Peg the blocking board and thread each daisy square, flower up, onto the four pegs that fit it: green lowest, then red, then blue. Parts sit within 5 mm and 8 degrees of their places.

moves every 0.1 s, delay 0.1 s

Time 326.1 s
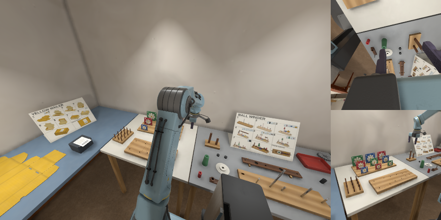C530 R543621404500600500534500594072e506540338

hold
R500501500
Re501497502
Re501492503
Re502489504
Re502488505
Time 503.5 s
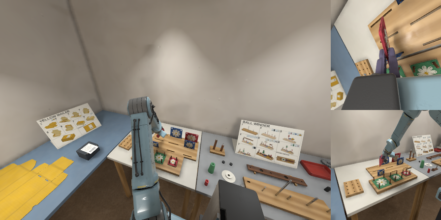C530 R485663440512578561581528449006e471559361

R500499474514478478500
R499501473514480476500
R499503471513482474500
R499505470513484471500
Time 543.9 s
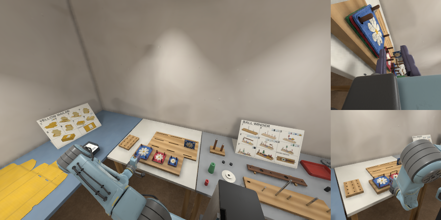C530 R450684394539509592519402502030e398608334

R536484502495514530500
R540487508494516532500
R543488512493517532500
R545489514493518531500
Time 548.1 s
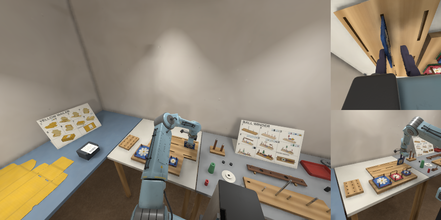C530 R552684430495599512466510407028e497594381

hold
hold
hold
hold
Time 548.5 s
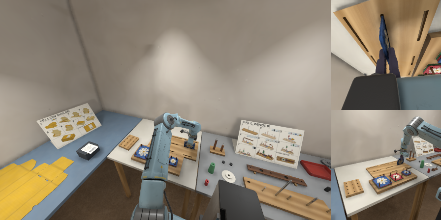C530 R552684430495599512466510407006e497594381

R497500504500501500500
R494500509500502500500
R490500516501503500500
R487500521501504501500
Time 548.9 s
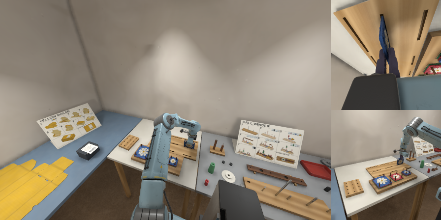C530 R551684431496599511465509407006e496595382

R484501525502505501500
R482501527502505501500
R481501528502505501500
R482501528
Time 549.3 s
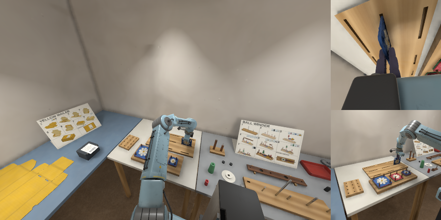C530 R545684440497599510461508408007e494600383

R483501528503503501500
R483501528
R483501528503504501500
R483501528
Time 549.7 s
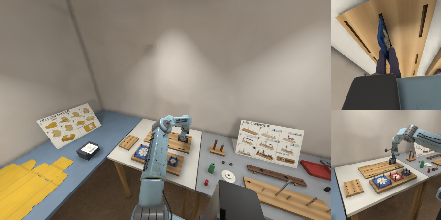C530 R539684450497599510459508409007e493606385

R485501525503503502500
R486501522
R489501517503503501500
R492501512502502501500
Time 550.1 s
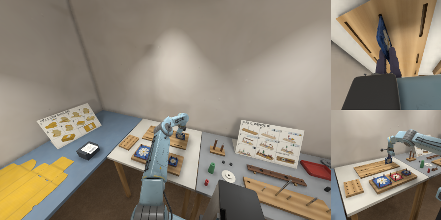C530 R533684460497599511457508410007e496614386

R497501506502500501500
R501501502501498501500
R502501501501498500500
hold
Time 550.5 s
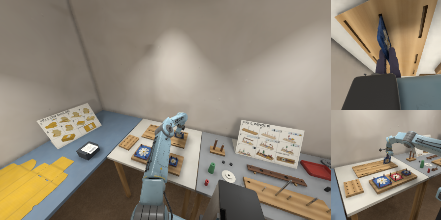C530 R532684462496599512459509409007e497616386

hold
R501496500
R501492500
R501485499
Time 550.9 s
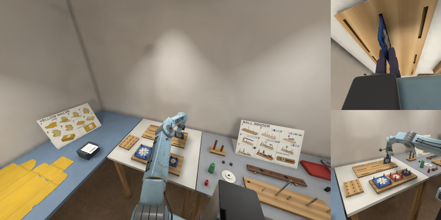C530 R532684462495599512460509409007e497615385

R500480499501501499500
R498480496503496497500
R496485491503488493500
R493489487504482490500e466471495
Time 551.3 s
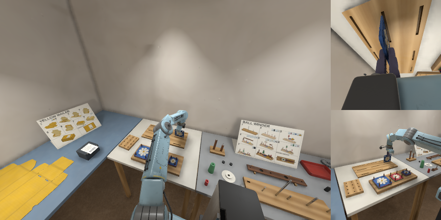C530 R531677461497599514463512408006e494608385

R492490484505477487500
R490491480506474484500
R488493477506472481500
R486495474504471479500
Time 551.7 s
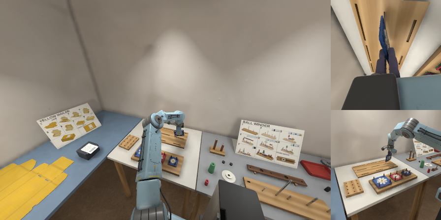C530 R528672454510597523498524403006e479593381

R485495473503471478500
R485496473502474478500e477468480
R485497474501477479500e483472481
R486498476500480480500e495473483
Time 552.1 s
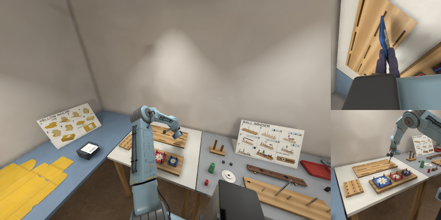C530 R522670443527589537545522414006e467577373

R487498476499481479500
R486499477499483479500e507478486
R484499475499482478500e494487488
R480499472500479474500e475496490
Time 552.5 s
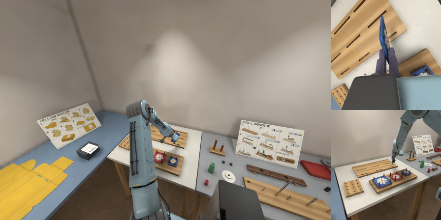C530 R516669432541579546572502431006e467566366

R476501469500477471500e462505492
R476503469500477469500e453516495
R476505469499478468500
R476506471499479467500
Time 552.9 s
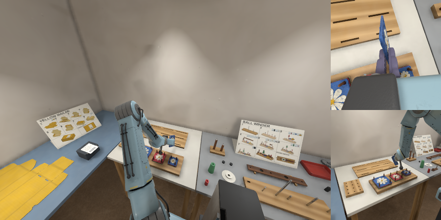C530 R507670418552559561585468459006e453567362

R477508473499481466500
R477510475499482465500
R477511477498484464500
R479512480498485464500e441574473
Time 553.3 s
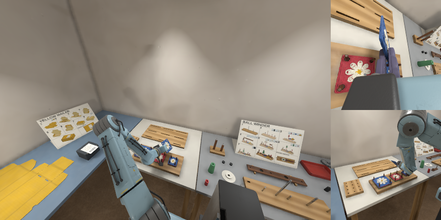C530 R496673406555533577567427484006e425588358

R480513483499487466500
R483513486499489469500
R484513488499490472500
R488513492499492478500e481548474
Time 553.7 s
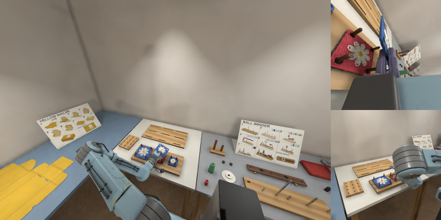C530 R487678398548509587525403497006e404618344

R492512495499495484500e491533484
R496509498e496520490
R499506499500499498500e499509497
R500503500e500503500
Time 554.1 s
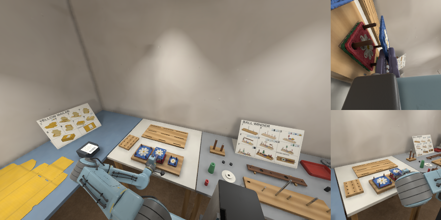C530 R483683396542500591501400499006e398634336

hold
hold
hold
hold
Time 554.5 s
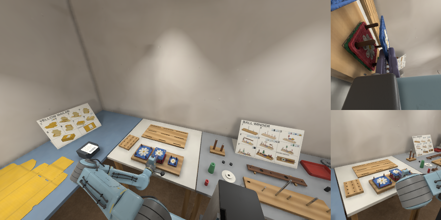C530 R483684396542500591501400499006e398635336

R500501500500501500500
R500503500
R500505500500502500500
R500506500
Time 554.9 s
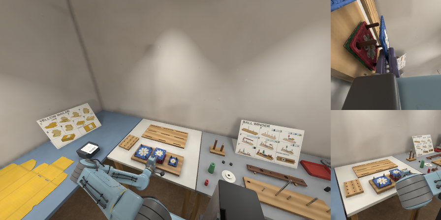C530 R483685396543500590501400499006e398635336

R500506500
R500505500
R500505500
R500506500
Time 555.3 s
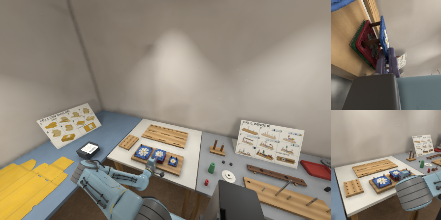C530 R483687396544500590501400499006e398637336

R500506500
R500505500
R500503500
hold
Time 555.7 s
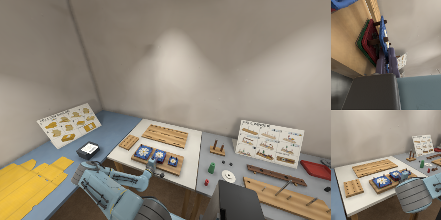C530 R483689396544500590501400499006e399639335

hold
R500500500500500500524
hold
hold
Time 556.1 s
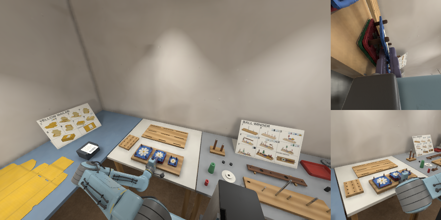C530 R483689396544500590501400499013e399640335

hold
hold
R498500498
R497499495
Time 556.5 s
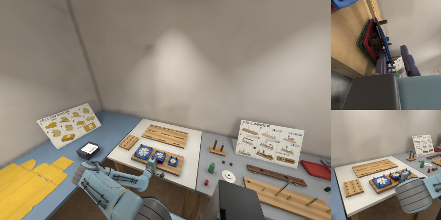C530 R483689396544500590501400499030e399640335

R496499492
R495500490
R494499488e495498491
R493497487e494495490
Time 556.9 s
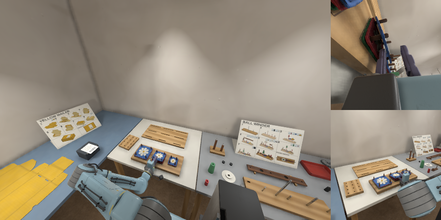C530 R481689392544500590501400499030e397639332

R487494489501498500500e492493486
R479490491502495500500e490494479
R469485498504492501500e487489474
R460478504506490501500e488485472
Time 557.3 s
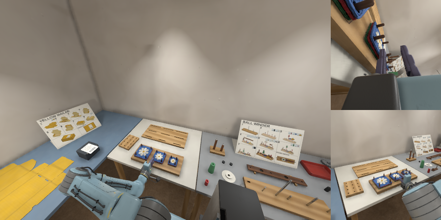C530 R474686387539498592501400497030e393637325

R453474505507488501500e488482469
R450472503508486501500e489484467
R452472500508487500500e490485466
R456474497507488500500e492487467
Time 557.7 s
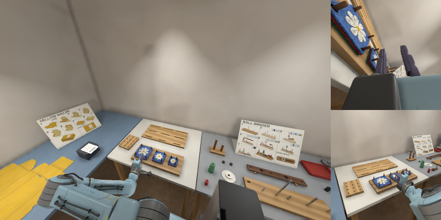C530 R453674389521488597504401487030e388629312

R466480496506490501500e495489477
R477487497504493501500e497494484
R488494499e498497490
Re499500496
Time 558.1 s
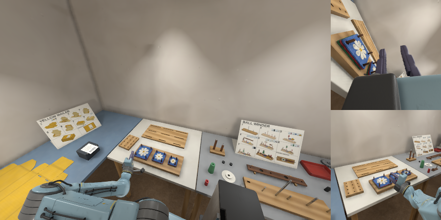C530 R440667387509481598507402480030e385624301

R500500500
hold
hold
hold
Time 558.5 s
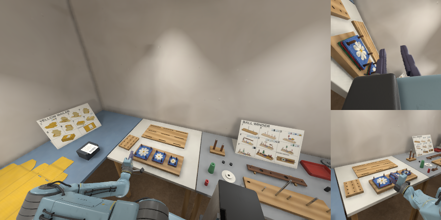C530 R440667387509481598507402480030e385624300

hold
hold
hold
hold
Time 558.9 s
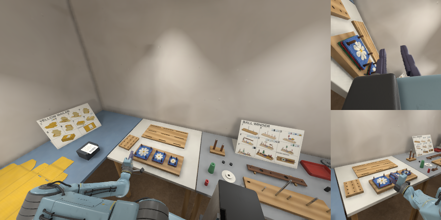C530 R440667387509481598507402480030e385624300

hold
hold
hold
hold
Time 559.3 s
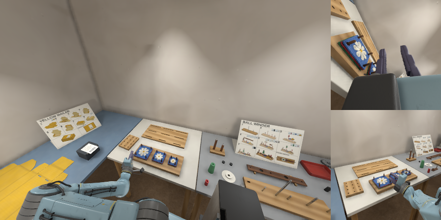C530 R440667387509481598507402480030e385624300

done
